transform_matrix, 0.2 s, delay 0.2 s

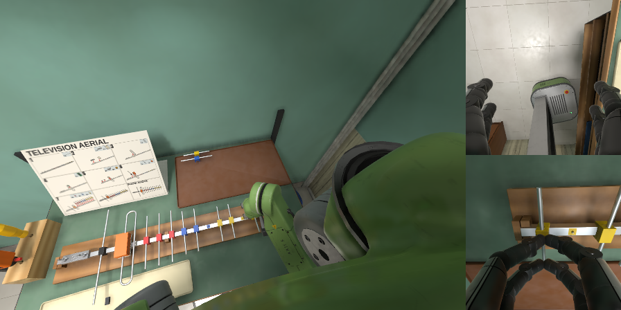R 267 -196 81, 20 -7 -98, 21 98 -3, 0, tips 19 -4 147, 18 9 147, -18 6 146, -18 -6 146. L 18 541 134, 0 0 -100, 96 -28 0, 126, tips 18 74 147, 18 -74 147, -18 -74 147, -18 74 147. Base. Head -25 55. Camera 95 -29 769, 52 -24 -82, -42 -91 0
right matrix: -0.956 0.212 0.202 0.267 0.202 0.977 -0.069 -0.196 -0.212 -0.025 -0.977 0.081; gripper: 0.000; thumb: 0.019 -0.004 0.147; index: 0.018 0.009 0.147; middle: -0.018 0.006 0.146; ring: -0.018 -0.006 0.146
left matrix: 0.281 0.960 0.000 0.018 0.960 -0.281 0.003 0.541 0.003 -0.001 -1.000 0.134; gripper: 0.126; thumb: 0.018 0.074 0.147; index: 0.018 -0.074 0.147; middle: -0.018 -0.074 0.147; ring: -0.018 0.074 0.147
base: 0.000 0.000 0.000
head: -0.436 0.961

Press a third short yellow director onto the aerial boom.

right matrix: -0.949 0.208 0.236 0.269 0.202 0.978 -0.049 -0.197 -0.241 0.001 -0.970 0.076; thumb: 0.019 0.013 0.137; index: 0.018 -0.018 0.133; middle: -0.018 -0.017 0.133; ring: -0.018 0.017 0.133
